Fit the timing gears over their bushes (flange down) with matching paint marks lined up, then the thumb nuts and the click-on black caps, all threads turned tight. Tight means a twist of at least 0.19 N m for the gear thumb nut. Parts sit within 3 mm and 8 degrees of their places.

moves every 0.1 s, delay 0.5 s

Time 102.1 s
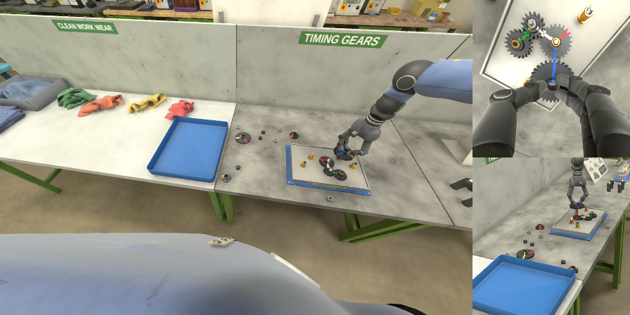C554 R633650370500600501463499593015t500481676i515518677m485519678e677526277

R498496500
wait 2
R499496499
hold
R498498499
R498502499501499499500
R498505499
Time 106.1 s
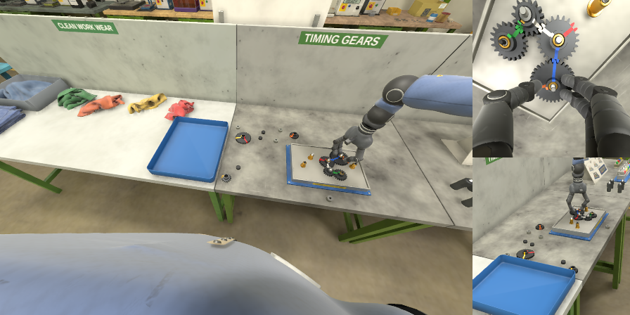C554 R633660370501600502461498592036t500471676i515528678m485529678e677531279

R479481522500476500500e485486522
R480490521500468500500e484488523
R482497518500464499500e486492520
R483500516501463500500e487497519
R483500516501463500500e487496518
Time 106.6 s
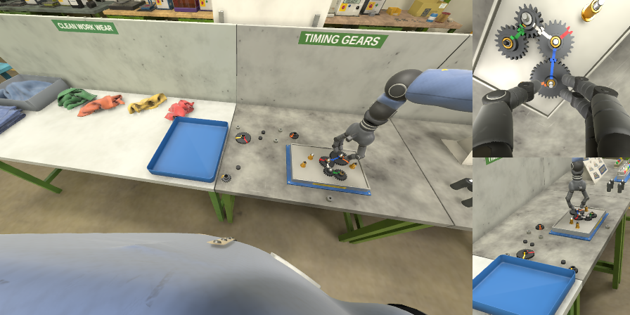C554 R631655372501600503459498591036t500470676i515529678m485529678e676529280

R483501516501463500500e485496520
R482501516500463500500e484495520
R483500517501463500500e483495520
R483500517501463499500e483494519
R483500516501463499500e481493520
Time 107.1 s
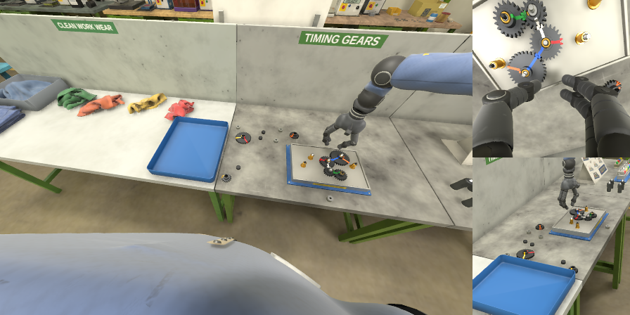C554 R621651382500600503415498552036t500470676i515529678m485529678e668522291

R483500517501463500500
R483501517500463500500e486507518
R483501516500463499500e486509518
R483501516501463499500
R483500517501463499500
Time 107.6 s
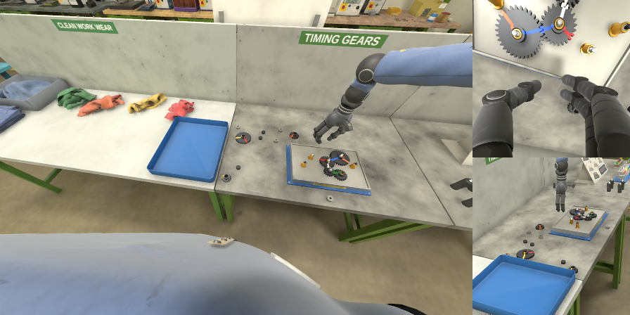C554 R612652392499600503401499483036t500470676i515529678m485529678e659518302

R482500517500463499500e483507518
R483500517500463499500e483509518
R483502516501463499500e479501518
R482501517501463499500e480505518
R483502516500463499500e482510517
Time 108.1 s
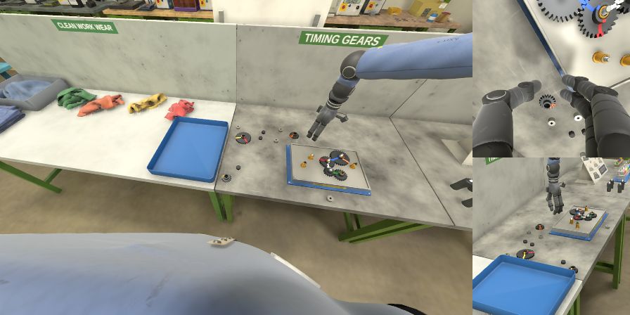C554 R603653401498600502437500422036t500470676i515529678m485529678e649517312

R483507516500464499500e478509519
R481513519501465499500e478516520
R483517516501474499500e483522517
R490520508500487500500e488519512
R495515503500495500500e493513507
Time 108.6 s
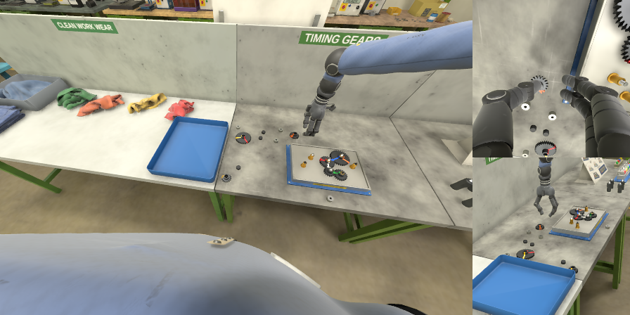C554 R594654411499600501503501400036t500470676i515529678m485529678e638518321

R498508500501499500500
hold
R499499499
R499499500
hold
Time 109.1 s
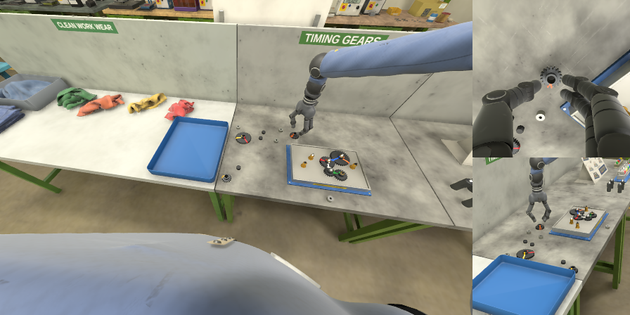C554 R586663419499600500553501415036t500470676i515529678m485528678e629525330

hold
hold
hold
R499502499
R500506500
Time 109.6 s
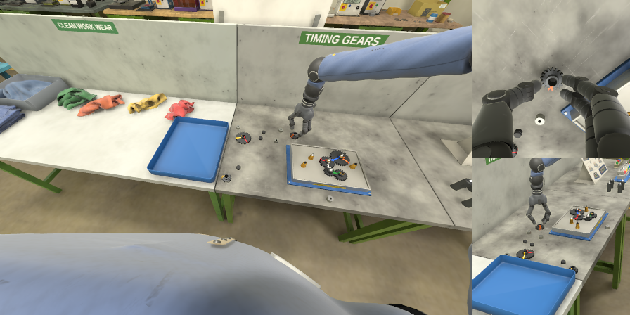C554 R586665419499600501554501416036t500470676i515529678m485528678e628527331

R499508500
R499507499t500503500i500496500m500496500
R499504499t500504500i500495500m500495500
R499501499i500495500m500495500
R498500499t500504501i500495500m500495500
Rt500504501i500495500m500495500
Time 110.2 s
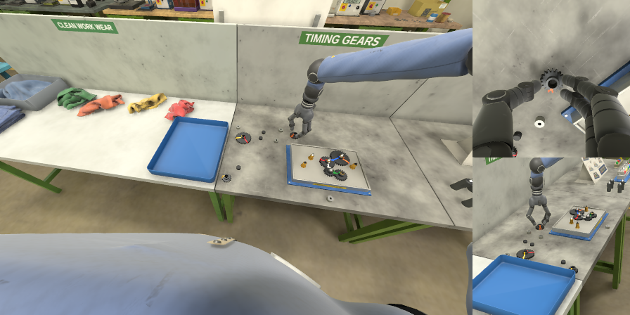C554 R586668420499600501554501416036t500470676i515529678m485528678e628528331

R499500499t500504500i500495500m500495500
R499500500t500505500i500495500m500495500
R499500500t500501500i500499500m500501500
Rt500511496i500492497m500492497
Rt500523490i500483493m500483493
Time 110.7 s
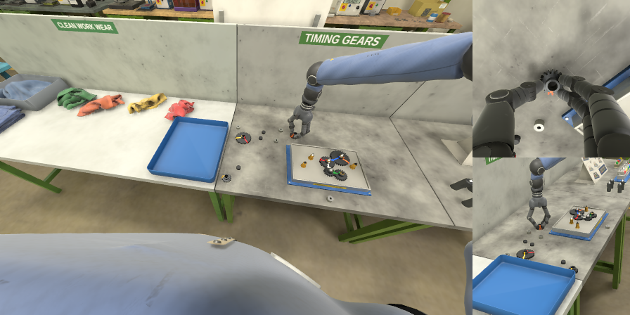C554 R586670420499600501554501416025t500475677i515523678m485522678e628530331

Rt500531484i500476489m500475489
Ri500477490
R499498499i500477490
R499496499t500528486
R500490498
R503483495
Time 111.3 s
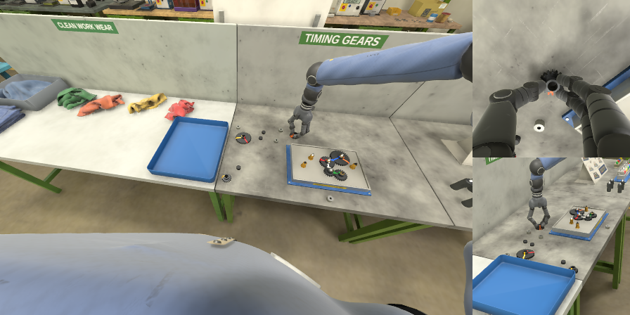C554 R586670420499600501554501416017t500480676i515519678m485519678e628530332

R511478486500502500500
R521475476500505500500
R531476467500514500500
R537480459500523500500e541493465
R541482456499528500500e543495460
R541483455499530500500e542497457
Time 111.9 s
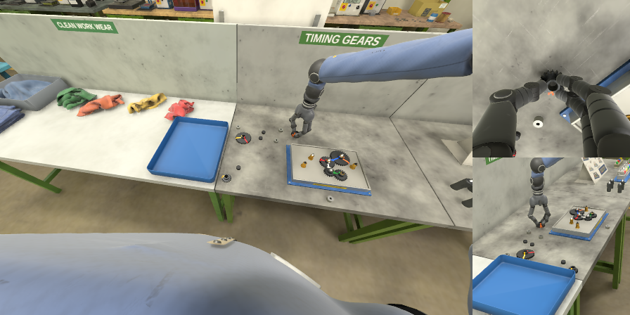C554 R587666418499600501554501416015t500481675i515518677m485518677e630527330

R541483455499531500500e540498455
R540482456499531500500e538499453
R541482455499531500500e536501451
R541482455499531500500e533501450
R540483456499531500500e529501451
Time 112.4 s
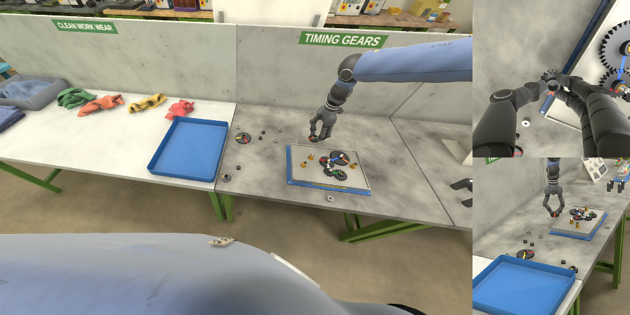C554 R607655398500600502519502402015t500481675i515518677m485518677e650521312

R539485457499529500500e526502451
R534495463499521500500
R526506471499513500500
R515513484499506500500
R506513493
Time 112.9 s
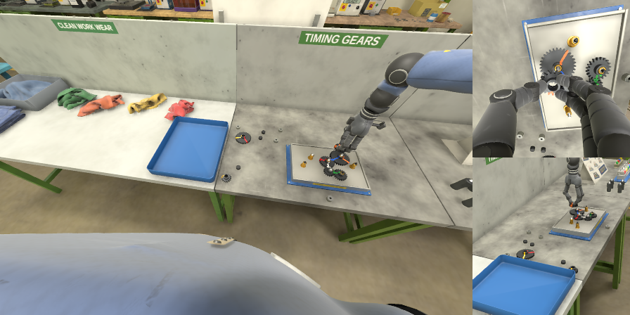C554 R630646374500600502461502408015t500481675i515518677m485518677e672519284

R500508498499500499500
R498503499
hold
R499498499
hold
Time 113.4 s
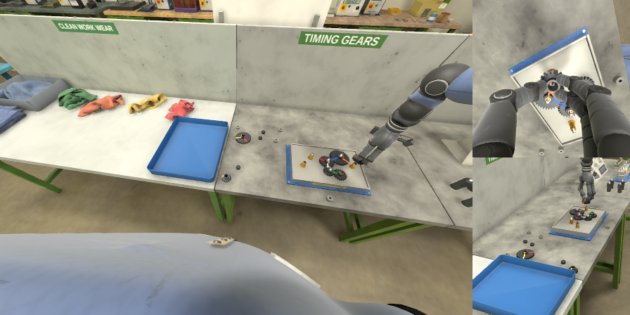C554 R645648359499600502436501423015t500481675i515518677m485518677e682522264

hold
hold
hold
R498502500501501500500
R499505500501502500500
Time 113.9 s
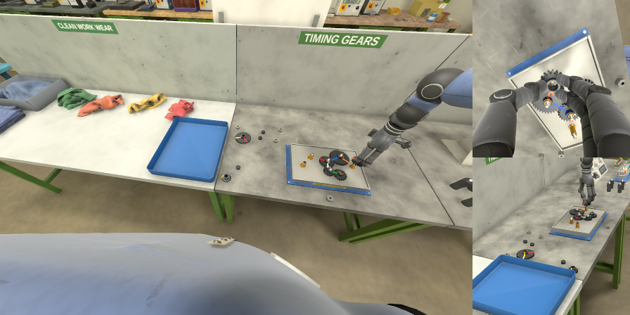C554 R645650359500600501436501423015t500481675i515518677m485518677e682524264

R499506499500502500500
R499506500
R498505500
R498504499
R498504499e500501501
R499506499
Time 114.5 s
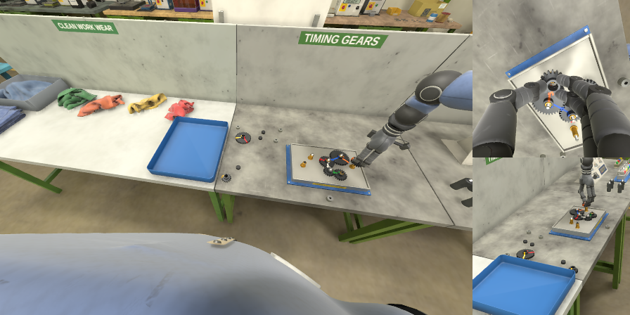C554 R645652359500600501435501424015t500481675i515518677m485518677e682525264

R499505500
R499504499
R499503499
R498504499
R498504500
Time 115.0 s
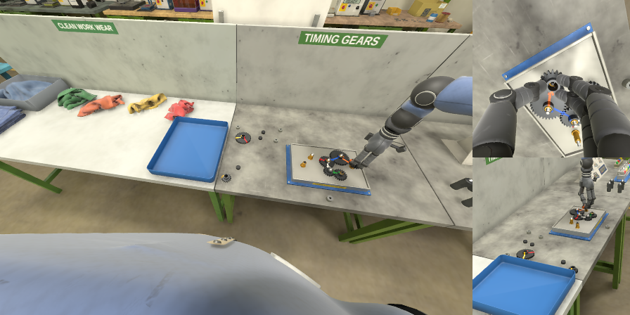C554 R645656359500600501434501425015t500481675i515518677m485518677e682526265

R499502500
R499500500
hold
R499498499
hold
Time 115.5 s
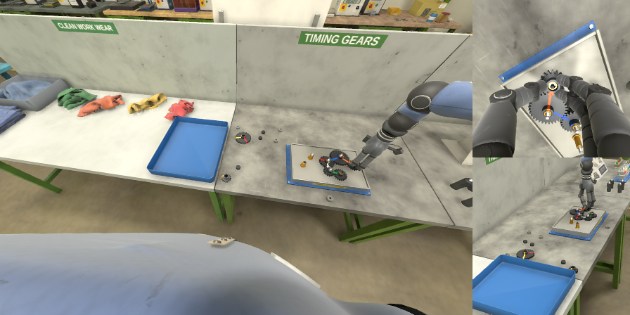C554 R645660359500600501434501425015t500481675i515518677m485518677e682528266

Rt500521491i500482493m500482493
Rt500507497i500494498m500494498
Rt500499500i500501500m500501500
Rt500498500i500502500m500502500
Rt500498500i500503500m500503500
Rt500497500i500504500m500504500
Rt500493500i500508500m500508500
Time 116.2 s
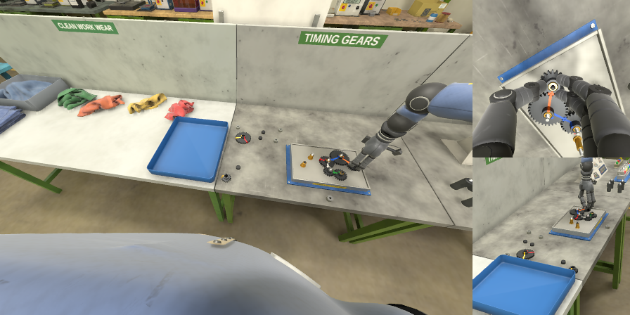C554 R645661359500600501434501425015t500481676i515519677m485518677e682529266

Ri500508500m500508500
Ri500505500m500505500
hold
R498497499i500500501m500500501
R497488500
R494478502
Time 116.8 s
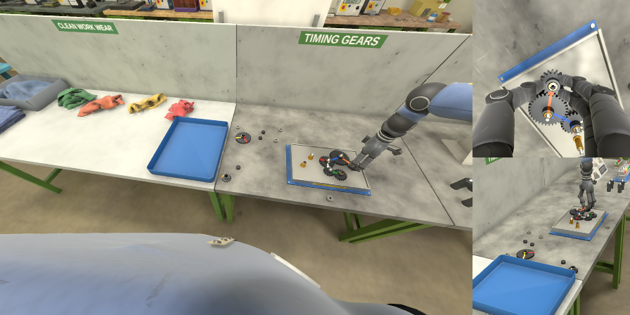C554 R645660359500600501434501425030t500473676i515526677m485526678e682529266

R481471507500498500500t500499501
R466470512500496500500e489485519
R453480519500492500500e483487532
R444494523500488500500e479494541
R440502524500485500500e475499546
R441502524500484500500e473500546
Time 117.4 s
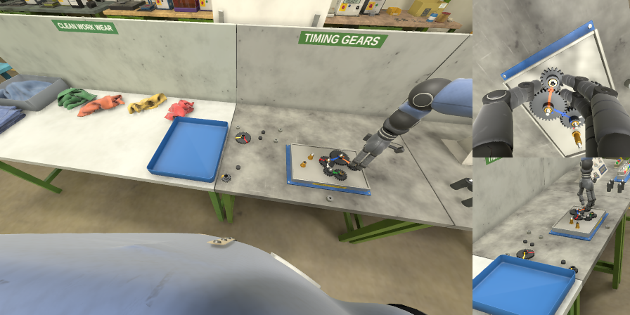C554 R644656359500600502434501425036t500471676i515529678m485529678e682527266

R441502523500483500500e471500545
R440501523500483500500e468500545
R440502523500483500500e467503543
R440502523500483501500e464502542
R441503524500483501500e462502540
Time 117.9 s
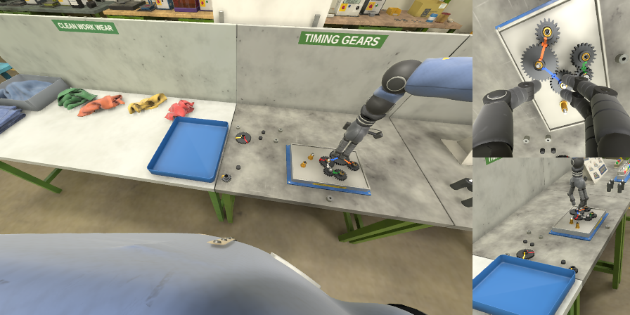C554 R619649370500600502449501414037t500470677i515529678m485529678e672521284

R441501524501483500500e459501539
R441502523501483500500e458503537
R441501523501483500500e455504536
R441502524500483500500e452505535
R441502524500483500500e452506532
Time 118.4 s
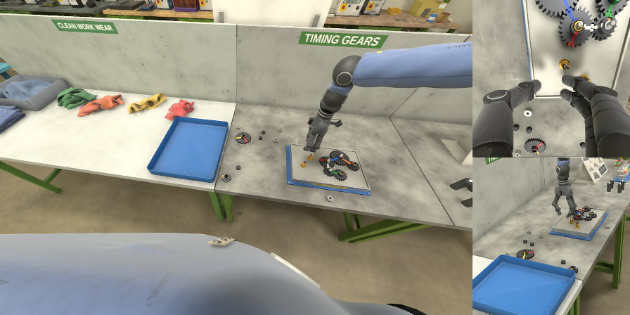C554 R586651383500600501479501402037t500470677i515529678m485529678e653520309

R440503524501483500500e449505530
R440503524501483500500e448504527
R440502524501484500500e445504525
R442503523501486500500e446507522
R446510521501489500500e448514520
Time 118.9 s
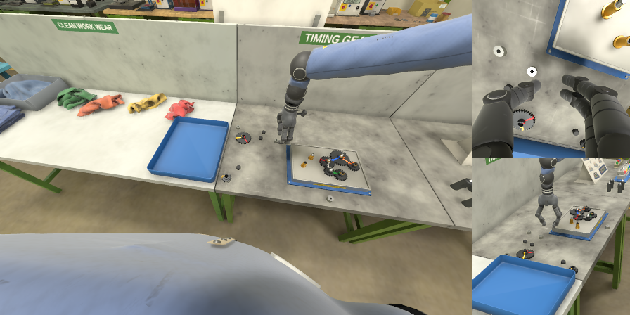C554 R554652396500600500512500401037t500470677i515529678m485529678e628520330

R455517517500493500500e455518516
R472521511501496501500
R488519505
R497512500
R500505499
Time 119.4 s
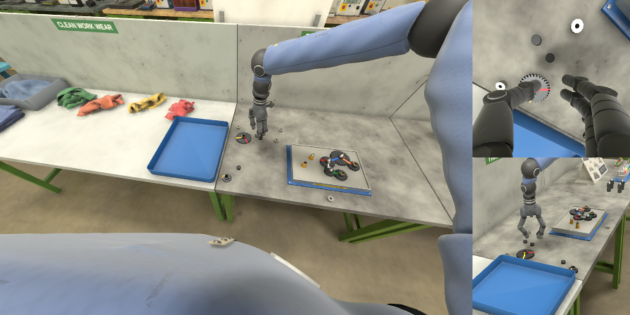C554 R521655409500600501542501409037t500470677i515529678m485529678e597522345

R500501499
hold
hold
hold
hold
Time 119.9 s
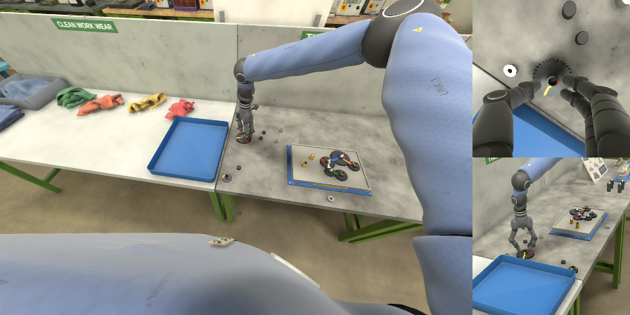C554 R508665414499600501549501413037t500470677i515529678m485529678e584530349

hold
R500500499
hold
R500499499
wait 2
R499503499
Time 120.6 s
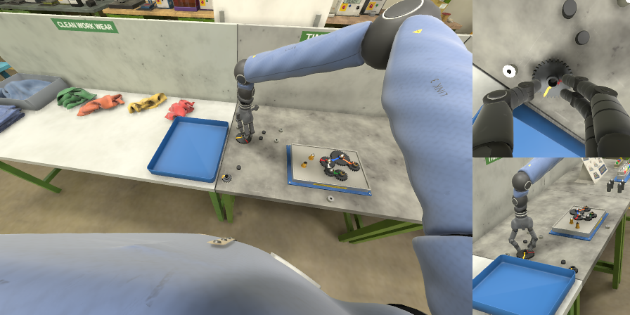C554 R508665414499600501549502413037t500470677i515529678m485529678e584530350

R499507500
R499508500
R499507499t500505500i500495500m500495500
R499504499t500506500i500494500m500494500
R499502499t500506500i500494500m500494500
Rt500506500i500494500m500494500
R499500499t500506500i500494500m500494500
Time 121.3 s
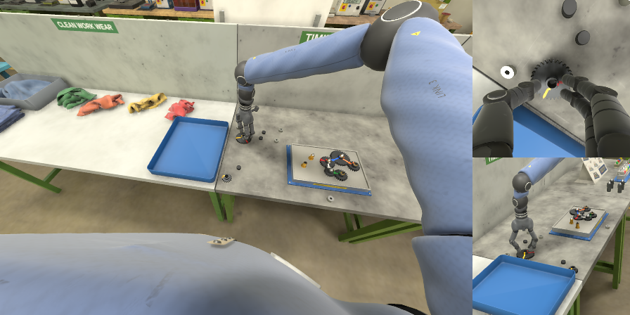C554 R508667414499600501549502413037t500470677i515529678m485529678e584531350

R499500500t500501500i500494500m500494500
R499501500t500500499i500494499m500499499
Rt500508497i500495498m500494498
Rt500521492i500487495m500486495
Rt500531486i500479491m500477491
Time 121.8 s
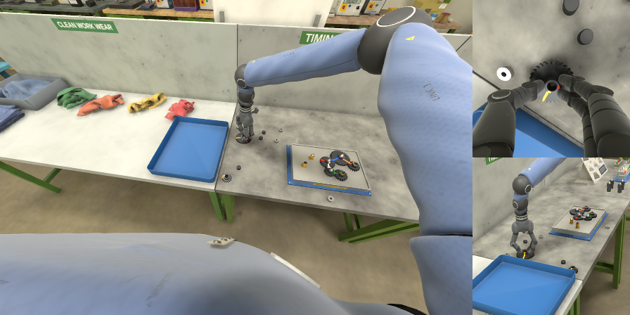C554 R508670414499600501549502413023t500476677i515522678m485522678e584533350

Rt500532484i500477490m500474489
hold
R499499498
R500497498
R502492498
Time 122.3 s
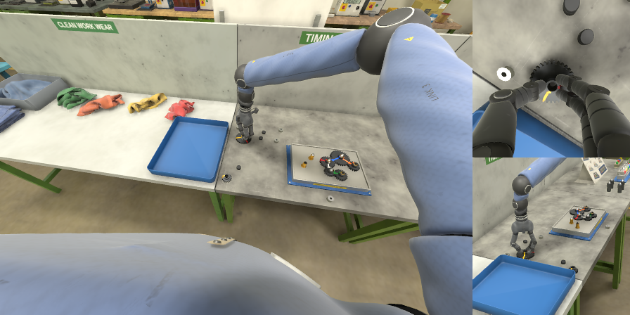C554 R508670415499600501549501413017t500480677i515517678m485519678e584533350

R506486496
R516482491500499500500
R528480485499498500500
R540481480499494500500e535481487
R548483476500490500500e541479483
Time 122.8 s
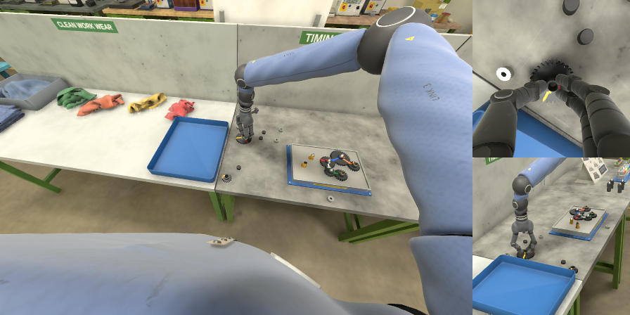C554 R509670414499600501549501413015t500481676i515517678m485519678e584533350

R551485473500488500500e545480479
R552484473499487500500e544481477
R552484473499486500500e543481475
R551485474499486500500e540482474
R551485474499486499500e539482472
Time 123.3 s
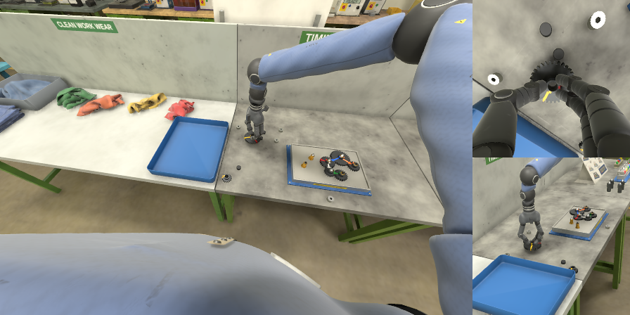C554 R523662407499600501554501416015t500481676i515517678m485519678e597525345

R552485473499486499500e538483470
R551484474499487500500e537483468
R551484474499487500500e536484466
R550485474499487500500e533486466
R548486474499488499500e533490465
